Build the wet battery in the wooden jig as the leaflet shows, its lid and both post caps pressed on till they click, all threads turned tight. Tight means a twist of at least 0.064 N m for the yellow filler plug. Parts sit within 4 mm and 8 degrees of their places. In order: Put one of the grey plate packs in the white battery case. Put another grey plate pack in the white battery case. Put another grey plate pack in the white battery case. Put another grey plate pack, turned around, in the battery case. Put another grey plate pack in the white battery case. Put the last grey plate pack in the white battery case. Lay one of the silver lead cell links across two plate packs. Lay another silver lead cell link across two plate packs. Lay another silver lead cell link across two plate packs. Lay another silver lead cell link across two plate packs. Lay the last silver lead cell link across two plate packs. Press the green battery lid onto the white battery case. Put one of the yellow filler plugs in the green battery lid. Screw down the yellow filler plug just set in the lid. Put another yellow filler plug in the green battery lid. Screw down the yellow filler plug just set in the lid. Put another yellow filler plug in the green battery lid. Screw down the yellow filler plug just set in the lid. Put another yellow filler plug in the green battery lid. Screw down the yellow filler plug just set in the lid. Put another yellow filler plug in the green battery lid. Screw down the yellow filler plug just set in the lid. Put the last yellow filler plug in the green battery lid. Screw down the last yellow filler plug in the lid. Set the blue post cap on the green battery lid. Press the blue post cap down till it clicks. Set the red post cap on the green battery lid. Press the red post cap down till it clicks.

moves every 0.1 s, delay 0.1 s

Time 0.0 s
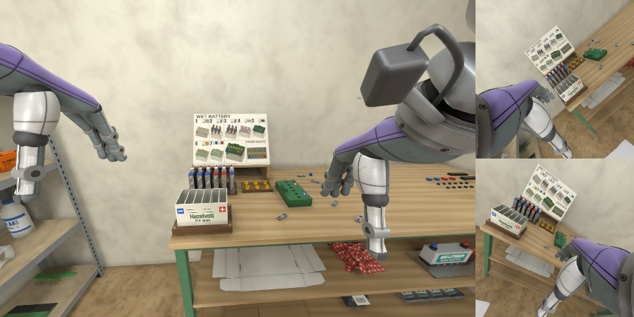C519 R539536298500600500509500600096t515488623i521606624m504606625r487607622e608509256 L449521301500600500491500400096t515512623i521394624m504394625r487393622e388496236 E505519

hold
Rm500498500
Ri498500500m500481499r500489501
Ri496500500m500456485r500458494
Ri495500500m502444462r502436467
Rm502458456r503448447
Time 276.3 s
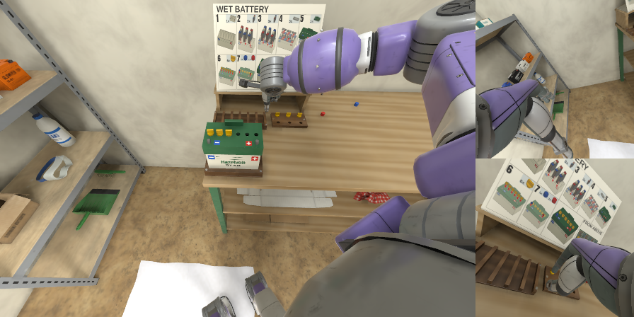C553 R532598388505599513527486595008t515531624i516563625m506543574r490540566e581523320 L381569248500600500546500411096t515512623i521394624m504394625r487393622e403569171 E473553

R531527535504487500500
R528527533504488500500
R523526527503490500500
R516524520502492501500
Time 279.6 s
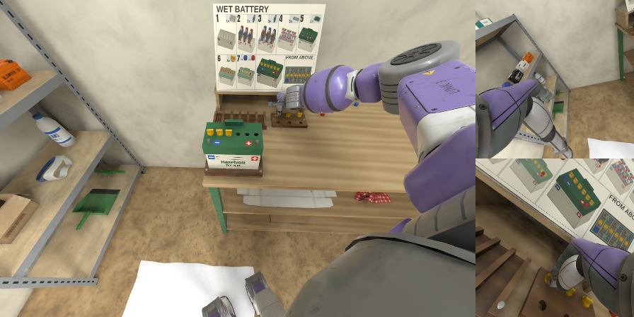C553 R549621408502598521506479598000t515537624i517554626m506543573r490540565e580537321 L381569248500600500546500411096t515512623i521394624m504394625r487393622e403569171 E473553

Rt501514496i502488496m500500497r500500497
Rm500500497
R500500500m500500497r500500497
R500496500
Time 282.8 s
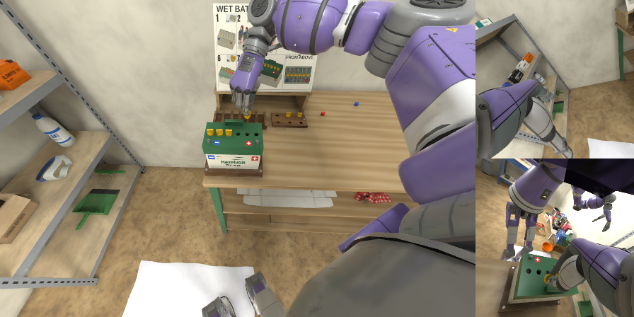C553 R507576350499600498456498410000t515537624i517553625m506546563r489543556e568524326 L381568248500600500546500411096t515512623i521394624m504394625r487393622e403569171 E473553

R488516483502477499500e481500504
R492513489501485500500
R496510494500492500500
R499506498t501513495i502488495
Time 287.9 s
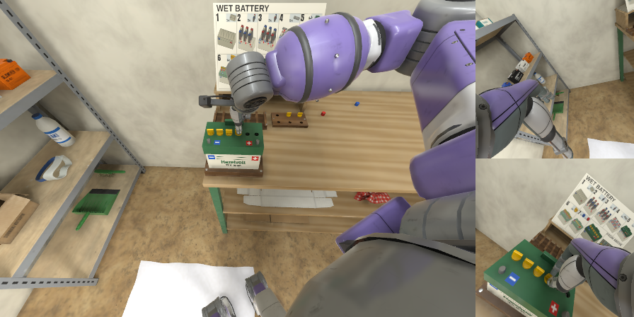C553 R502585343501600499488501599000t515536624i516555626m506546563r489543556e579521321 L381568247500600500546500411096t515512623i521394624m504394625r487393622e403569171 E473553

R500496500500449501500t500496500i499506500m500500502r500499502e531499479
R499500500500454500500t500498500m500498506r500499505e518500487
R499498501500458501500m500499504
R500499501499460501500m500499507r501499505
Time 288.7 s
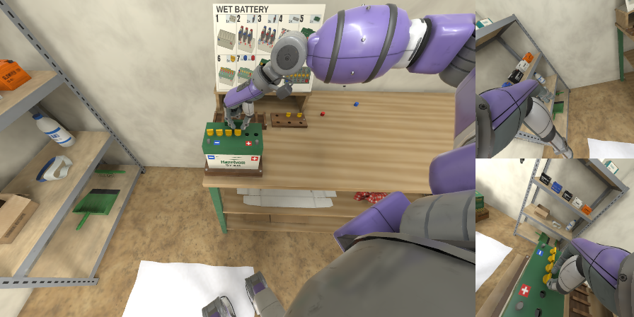C553 R502584343501600500401501511006t515533624i515561626m506545571r490541564e592522314 L381569248500600500546500411096t515512623i521394624m504394625r487393622e403569171 E473553

R500501499500447500500
R499500500500441501500m500500502
R499503500500440500500
R500504500500438500500m500499501e446503521
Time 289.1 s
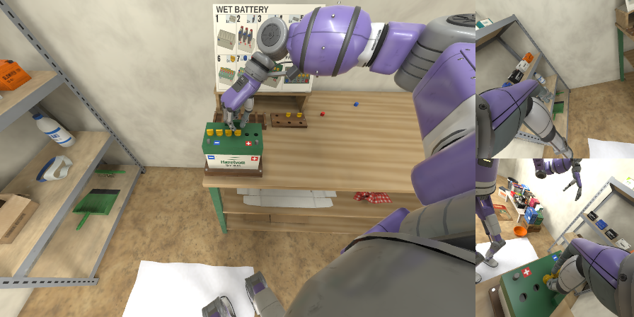C553 R502584343500600500419500442005t515533624i515561626m506544573r490540566e580528321 L381569248500600500546500411096t515512623i521394624m504394625r487393622e403569171 E473553

R500506499500439499500e445497517
R500505500500453499500e458496510
R500502500501477499500
hold
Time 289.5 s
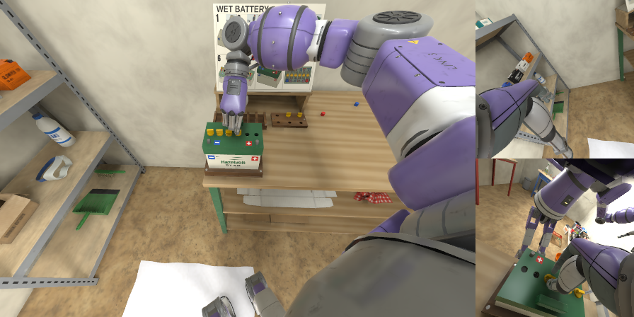C553 R502585343499600499489499401005t515533624i515561626m507544574r490540566e560528328 L381569248500600500546500411096t515512623i521394624m504394625r487393622e403569171 E473553

R501500500501499499500
hold
hold
R500503501500502500500t500505500i500495500
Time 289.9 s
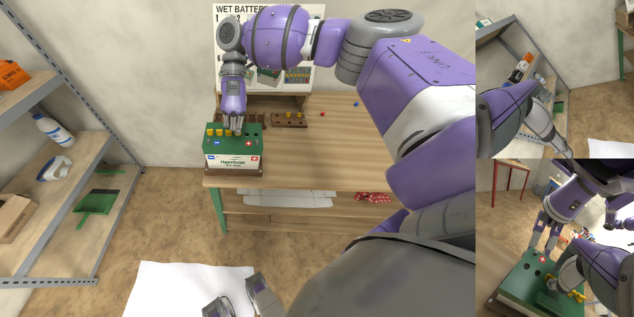C553 R501585343500600500495500400005t515533624i515561626m507544574r490540566e558528328 L381569248500600500546500411096t515512623i521394624m504394625r487393622e403569171 E473553

R500505500500505500500
R501503500500512500500t501505500i501494500
R501501500500522500500t500505500i501494500
R500501500500536500500t500505500i500496500e530499493
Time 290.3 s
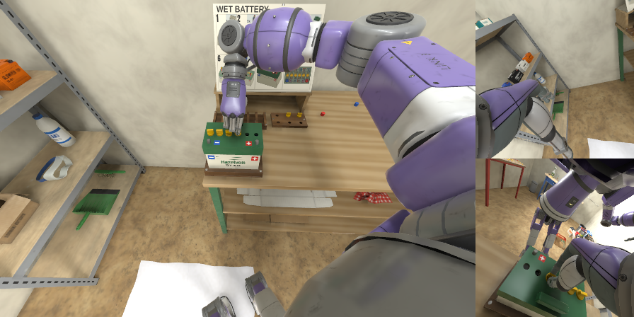C553 R502587343500600500486500401000t515537624i516557626m507544574r490540566e560529328 L381569248500600500546500411096t515512623i521394624m504394625r487393622e403569171 E473553

R500501500500546500500t500501500
R501501501500552500500t501506498i501492497m500500499r500500499
R501501501500554500500t502511496i502488495m500500497r500500497e545496481
R500501501500553500500t503513495i503485494
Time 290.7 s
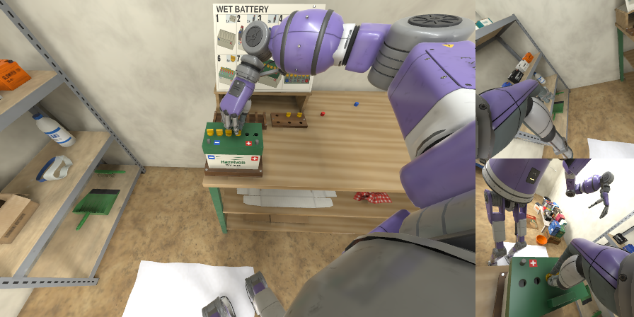C553 R502587343501600500430500428000t514538625i516556627m507544574r490540566e575529323 L381569248500600500546500411096t515512623i521394624m504394625r487393622e403569171 E473553

R500501501501553501500m500500497r500500497
R501501500501547501500t502512495m500500497r500500497
R501501500500542500500m500500497
R501501500500541500500m500500497r500500497e511493491
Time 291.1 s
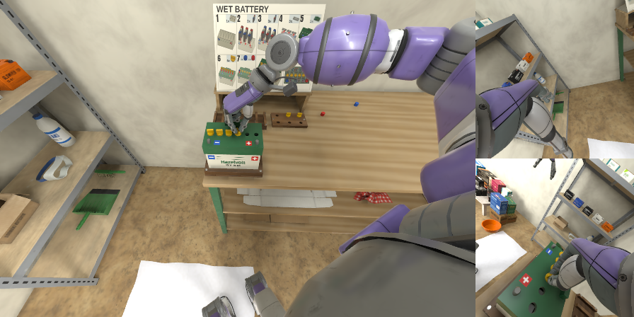C553 R502587343500600500400500495000t515539624i517556626m507544570r490540562e590527315 L381568248500600500546500411096t515512623i521394624m504394625r487393622e403569171 E473553

R501501500500539500500
R500501499500539500500m500500497r500501497
R500502500500540499500
R500501500500543500500
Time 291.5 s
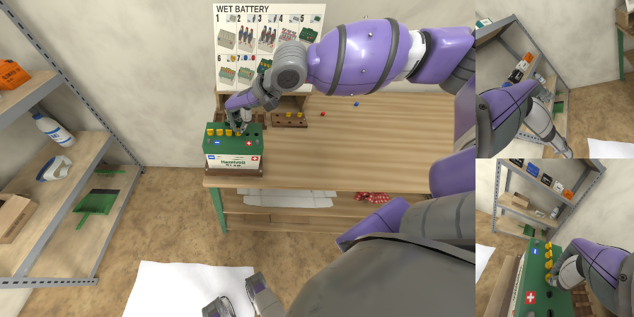C553 R502587343500600500414500552000t514539624i517555626m507544567r490541559e594525312 L381568248500600500546500411096t515512623i521394624m504394625r487393622e403569171 E473553

R500501500500548500500t503513496m500501498r500501498
R500501500500551500500
R500501500500552499500
R500501500500554499500e449500524
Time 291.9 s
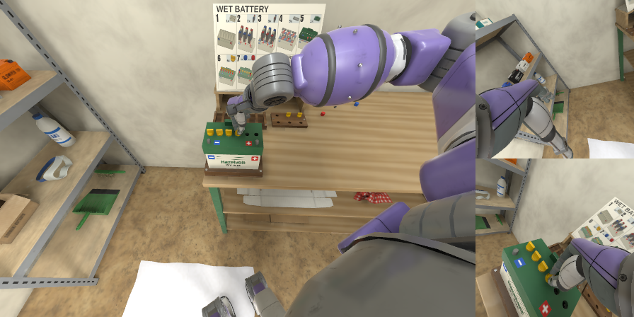C553 R502587343499600500465500594000t515538624i517555626m507545564r490542556e586526318 L381568248500600500546500411096t515512623i521394624m504394625r487393622e403569171 E473553

R499501500500546499500
R499500500500526499500
hold
R500501500499501499500t505514495i501488495m500500499r499501500
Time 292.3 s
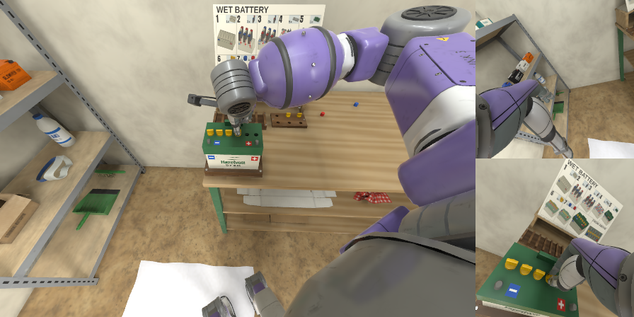C553 R502587343499600501525499597000t513538624i517554626m507545564r490542556e570527325 L381569248500600500546500411096t515512623i521394624m504394625r487393622e403569171 E473553

Rt506512496i501489496
R500500500499496499500t503507498i500494498
R500498500499484500500t500501500i501499500m500500501r501499500
R500496501500470500500t499499500i501500500
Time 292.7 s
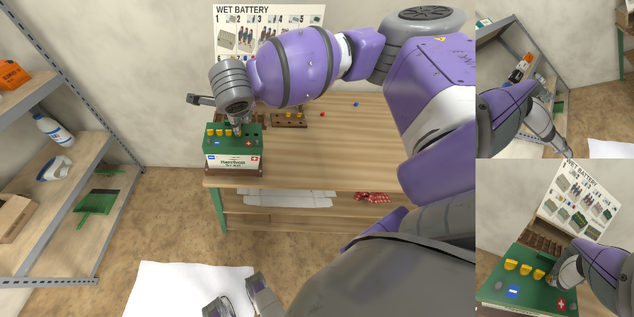C553 R502587343500600500524500597000t515538624i516555626m507545563r489543556e570527325 L381569248500600500546500411096t515512623i521394624m504394625r487393622e403569171 E473553

R500493501500454500500t499498500i501501500e543495481
R500493500499446500500t499498500i500502500e547495476
R501494499499446501500i500503500e542497475
R501496499500450501500t500496500i499506500m500499503r500499503e531497479
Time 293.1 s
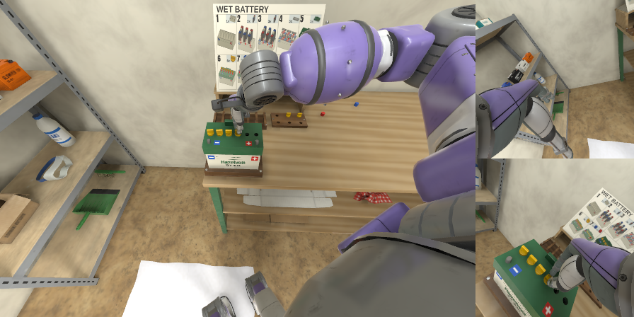C553 R501585343501600499464501593000t514535625i517556626m507545564r490542556e585525318 L381569248500600500546500411096t515512623i521394624m504394625r487393622e403569171 E473553

R500498500500453501500t501497499m500498504r500499505e519496486
R500499501499458501500m500500503r500499508
R500500501499459501500i499501500m500498504
R500499501500460501500m500498504r500500505
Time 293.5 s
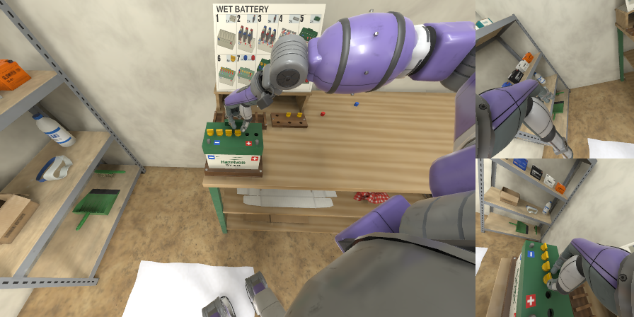C553 R502584343501600500413501549005t514532624i516562626m507543568r490541561e594524312 L381568248500600500546500411096t515512623i521394624m504394625r487393622e403569171 E473553

R500500501500460501500m500499504
R499500500500459500500e484511512
R499500499500453500500m500501502
R500501499499446500500
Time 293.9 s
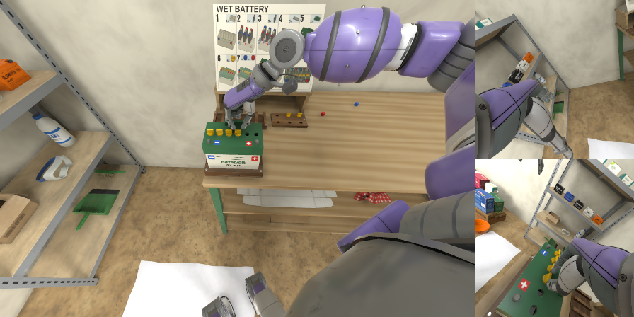C553 R502584343500600500400500492005t515532624i516562626m507542572r490541566e590526315 L381568248500600500546500411096t515512623i521394624m504394625r487393622e403569171 E473553

R500501500500442500500m500501502
R499502500500440500500
R499504500500439500500e446501520
R499506500500440500500e446496515
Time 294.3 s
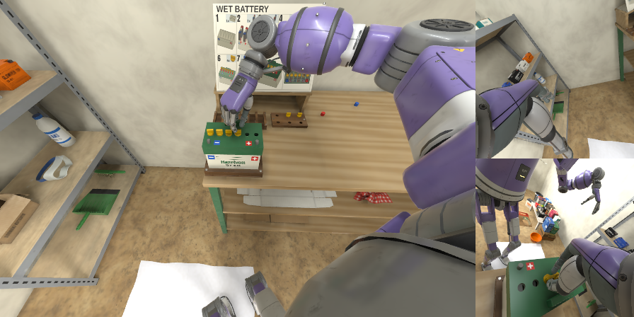C553 R502584343500600500438500421006t515532624i516562626m507543574r490541566e573530324 L381568248500600500546500411096t515512623i521394624m504394625r487393622e403569171 E473553

R500505500500458499500e463496508
R501502500501482498500
hold
hold
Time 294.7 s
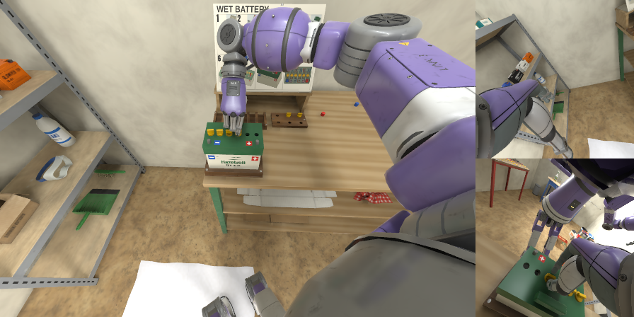C553 R502586343500600499494499400006t515532624i516562626m507543574r490541566e558529328 L381569248500600500546500411096t515512623i521394624m504394625r487393622e403569171 E473553

R500502500500501500500i500497500
R499504500500504500500t500503501i500493500
R500503500500513500500
R501502500500523500500t500504500i501492499
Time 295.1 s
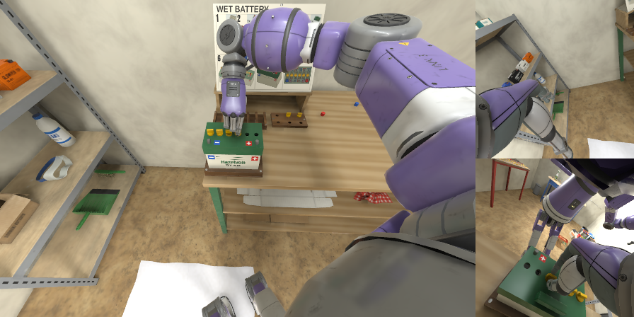C553 R502587343500600500492500400004t515532624i516559626m507543574r490541566e559530328 L381568248500600500546500411096t515512623i521394624m504394625r487393622e403569171 E473553

R501501500500537500500t500506500
R501501501501550500500t500506500i500497499e544498487
R501501502501556500500t501501500i501496499
R501501501500557500500t501504498i502490497m500500499
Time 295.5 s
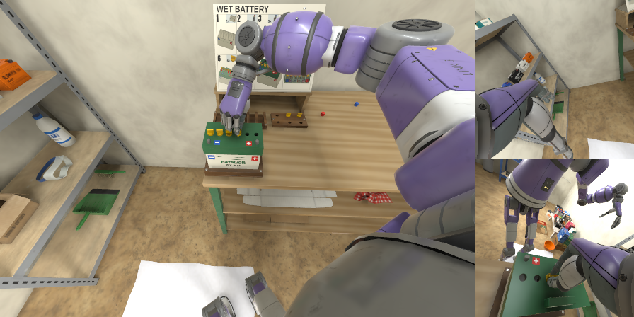C553 R502587343501600500444501417000t514537625i516556626m507543574r490541566e571530325 L381568248500600500546500411096t515512623i521394624m504394625r487393622e403569171 E473553

R500501501500555501500t501508497i502485495m500500497r500500497e541494479
R501501501500551501500t502512495i503483493
R501501501500547501500i503484494m500500497
R501501501500542500500m500500497r500500497
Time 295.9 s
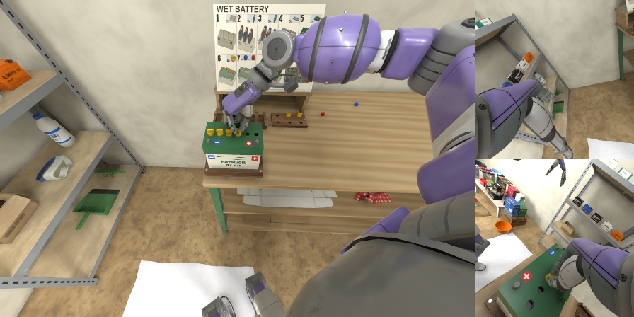C553 R502587343501600500401501483000t515537624i516555626m507543572r490541563e589528316 L381569248500600500546500411096t515512623i521394624m504394625r487393622e403569171 E473553

R501501500500540500500m500500497
R501501499500541500500m500500497r499500497
R501501499500539500500m500500497r499500497
R501501499500540499500
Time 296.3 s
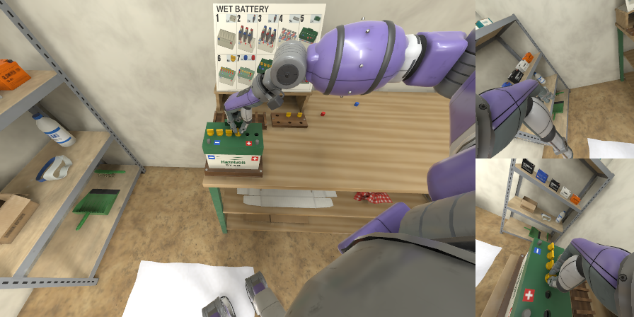C553 R502587343500600499410500543000t515537624i518554626m507543568r490541560e594527312 L381568248500600500546500411096t515512623i521394624m504394625r487393622e403569171 E473553

R501501499500545499500m500500497r500501497
R500501499500549499500
R500501499501553499500e462500524
R500501500501556499500t503512496m500501498r500501499
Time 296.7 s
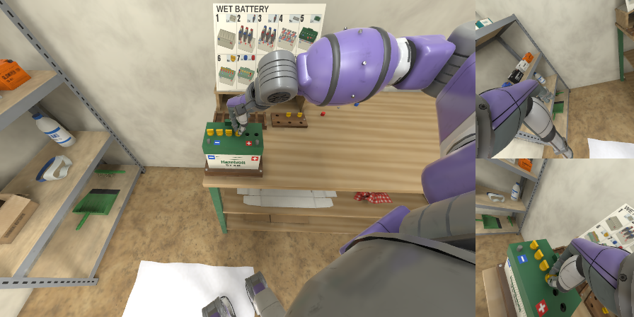C553 R502587343500600499453501588000t515537624i518554626m507544565r490542557e589528316 L381568248500600500546500411096t515512623i521394624m504394625r487393622e403569171 E473553

R500501500501549499500
R499501499500540499500e461501516
R499501499500532500500
R499501500500530499500e471499509
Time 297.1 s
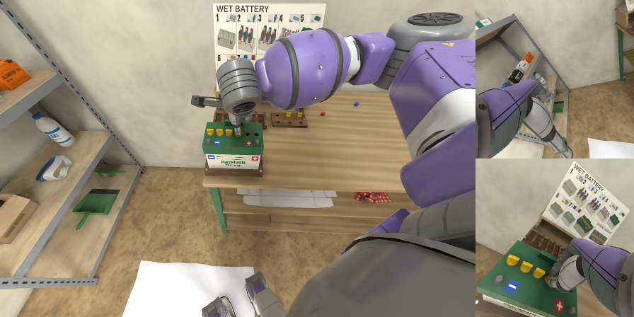C553 R502587343500600500522500598000t514537624i518554626m507545563r490543556e571528325 L381568248500600500546500411096t515512623i521394624m504394625r487393622e403569171 E473553

R499501500500530499500e471491507
R499501499500530499500t506513496r500501500e471482506
R500501499500529499500e472479504
R500501500499529500500t509513496e473479502
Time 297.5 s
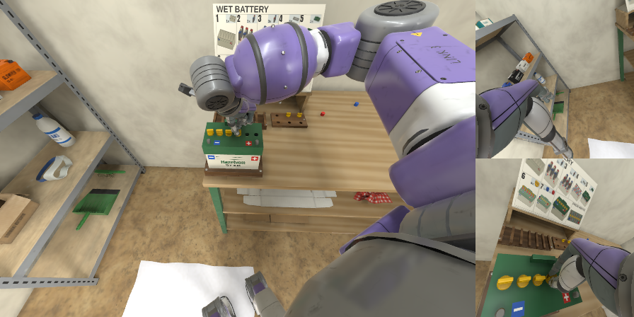C553 R502587343500600500561500579000t512537624i518553626m507545563r490543556e559525328 L381568248500600500546500411096t515512623i521394624m504394625r487393622e403569171 E473553

R499501500499531500500e473477500
R499501500500530500500e474477498
R500500500500500500500e500500500
Rt506512497i500487495
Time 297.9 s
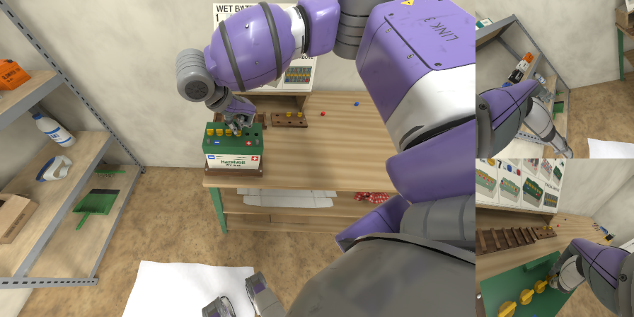C553 R502587343500600500589500546000t510537624i519553626m507545563r490543556e549515328 L381568248500600500546500411096t515512623i521394624m504394625r487393622e403569171 E473553

Rt505508498i499490496m500500501r500499501
hold
Rt506511497i501489496
Rt506512497
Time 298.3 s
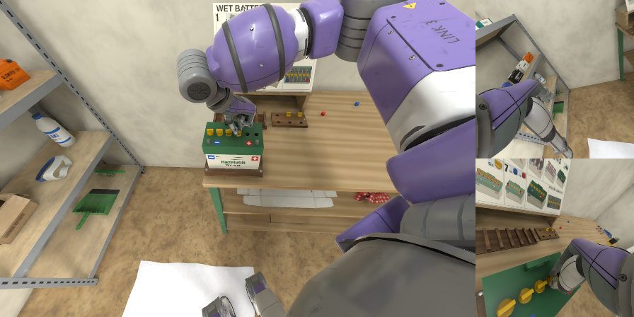C553 R502587343500600500584500555000t510536624i516553626m507545564r490543557e551517328 L381568247500600500546500411096t515512623i521394624m504394625r487393622e403569171 E473553

R500500499500495500500t503505499i501494498
R500499499499487500500t500499500i499500500
R500497499499482499500t500498500i499501500
R500495499500481499500t500498500i500502500
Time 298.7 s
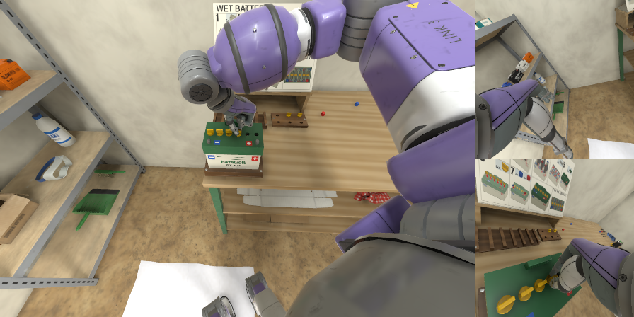C553 R502587343500600500579500562000t510536624i517554626m507545564r490543557e553517328 L381568247500600500546500411096t515512623i521394624m504394625r487393622e403569171 E473553

R501492499500486500500t500497500
R501490500500493500500t500496500i500503499
R502488502500498500500t502495500i498508499m500498503r500499504
R503485505500498500500t504498500i499507499m500498504r500499505
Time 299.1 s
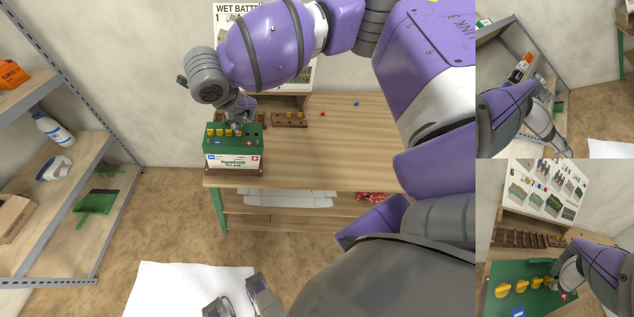C553 R502584343500600500565500576003t509533624i517556626m507545564r490543557e557515327 L381568247500600500546500411096t515512623i521394624m504394625r487393622e403569171 E473553

R508486509501497500500t504500500m500499507r500499505
R513492513501496499500t503501500i500501500r500499505e515494496
R518501519501495499500m499501504r500499504e519497495
R523508525502493499500t501500500m499501503
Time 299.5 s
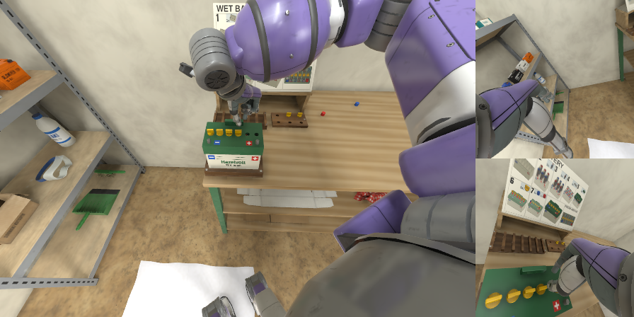C553 R505579346501600500562499578007t514531624i516563625m507543570r490541563e562512326 L381568247500600500546500411096t515512623i521394624m504394625r487393622e403569171 E473553

R528513530503491498500
R533519534503489498500m500500502r500500501
R535520536503488499500
R535521536504489499500m500500501e530511488
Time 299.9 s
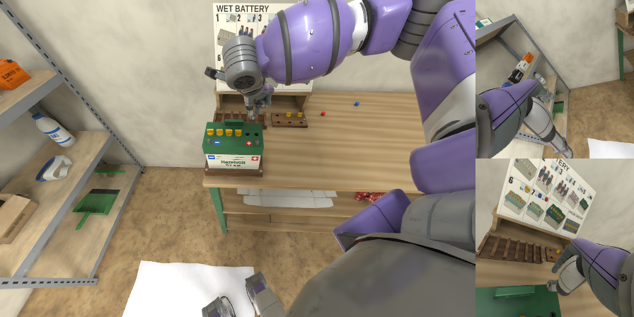C553 R517584359503600504551495586008t514531624i516563625m506543573r490540566e574516323 L381568247500600500546500411096t515512623i521394624m504394625r487393622e403569171 E473553

R535521536504489499500e528512487
R534520537504489499500e526518487
R535521537504489499500
R536522537504488499500
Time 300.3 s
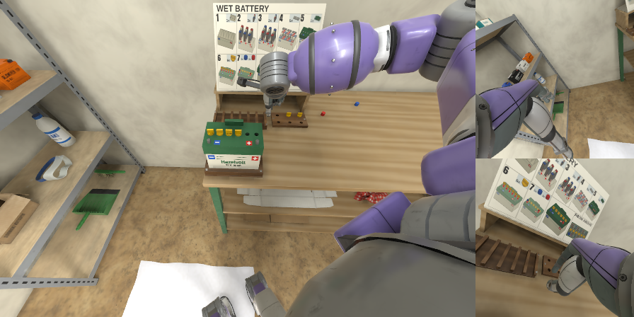C553 R532593375504600509536490593007t514531624i516563625m506543574r490540566e586522317 L381568248500600500546501411096t515512623i521394624m504394625r487393622e403569171 E473553

R536521537504488499500
R534521536504489500500
R534522536504489500500
R534523536504489500500
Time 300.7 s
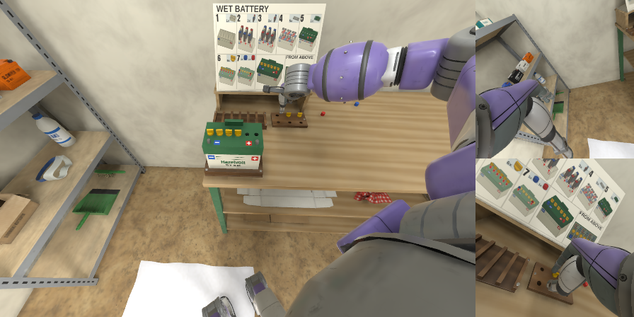C553 R547602391504599514519485597008t514531624i516563625m506543574r490540566e592527313 L381568248500600500546500411096t515512623i521394624m504394625r487393622e403569171 E473553

R530523531504491500500
R523523524503493500500
R514519516502495501500
R505513508
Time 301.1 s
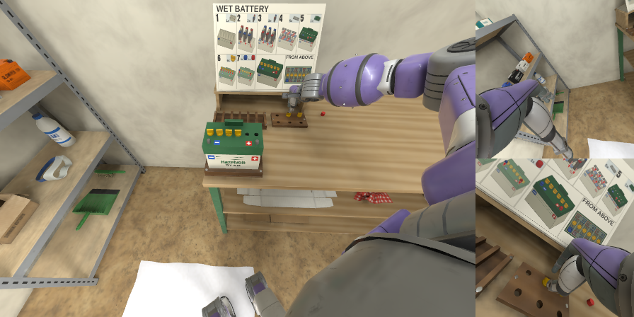C553 R560612404502598519506481598008t514531624i516563625m506543574r490540566e591532314 L381568248500600500546500411096t515512623i521394624m504394625r487393622e403569171 E473553

R502508503501499500500
hold
hold
hold
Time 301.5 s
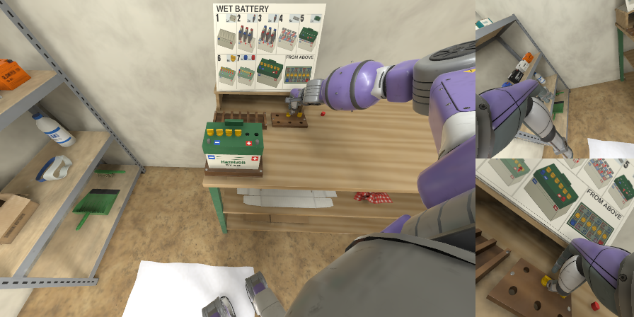C553 R562616406501598520503480598008t514531624i516563625m506543574r490540566e590534315 L381568248500600500546500411096t515512623i521394624m504394625r487393622e403569171 E473553

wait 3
R500505501500502500500
R499509503501503501500
R499512503
R500511503500501500500
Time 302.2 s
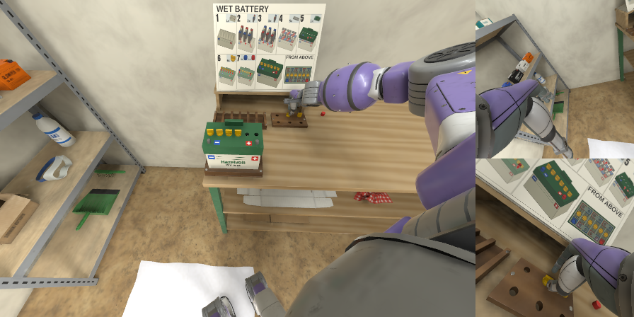C553 R562618407501598521505479598008t514531624i516563625m506543574r490540566e588536316 L381568248500600500546500411096t515512623i521394624m504394625r487393622e403569171 E473553

R500507502
hold
hold
hold
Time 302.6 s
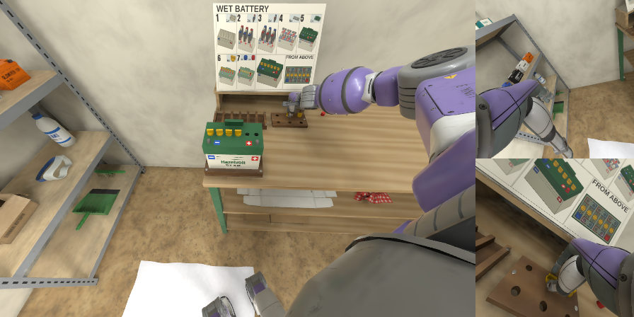C553 R562621407501598521506479598008t514531624i516563625m506543574r490540566e586538317 L381568248500600500546500411096t515512623i521394624m504394625r487393622e403569171 E473553

Rt501504500i500496500
hold
Ri500496500
Rt500504500i500496500
Ri501496500
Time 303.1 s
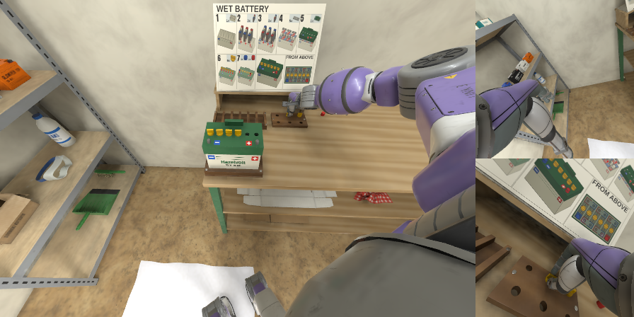C553 R562621407501598521506479598002t515535624i516559625m506543574r490540566e586538317 L381568248500600500546500411096t515512623i521394624m504394625r487393622e403569171 E473553

Rt500503500i501495500
Rt500504500i501495500
Rt500501500i500499500
Rt500505498i500495498m500500499r500500499
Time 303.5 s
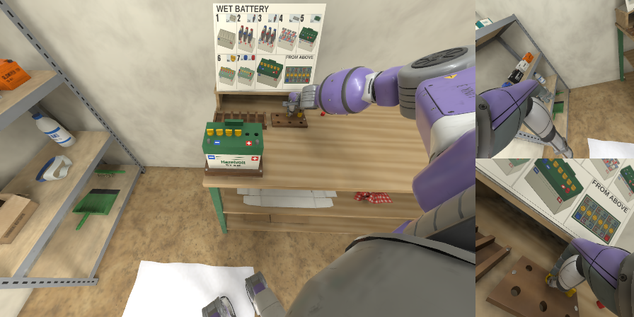C553 R562621407501598521506479598000t515537625i516555626m506543574r490540566e586538317 L381568248500600500546500411096t515512623i521394624m504394625r487393622e403569171 E473553

Rt501510496i501490495m500500497r500500497
Rt501512496i502488495
Rm500500497r500500497
Rt502513496m500500497r500500497
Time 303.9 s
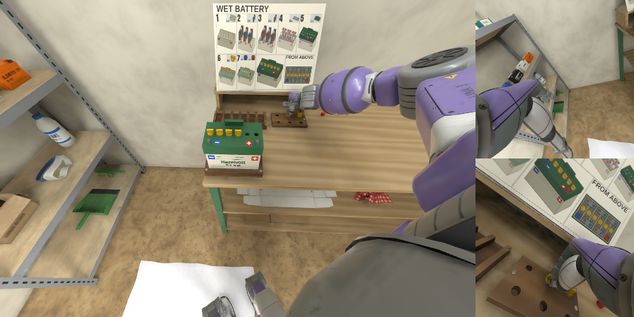C553 R562621407501598521506479598000t515538624i516554625m506544571r490540563e586538317 L381568248500600500546500411096t515512623i521394624m504394625r487393622e403569171 E473553

Rm500500497
Rm500500497r500500497
hold
R500498500m500500497r500501497
R500494500
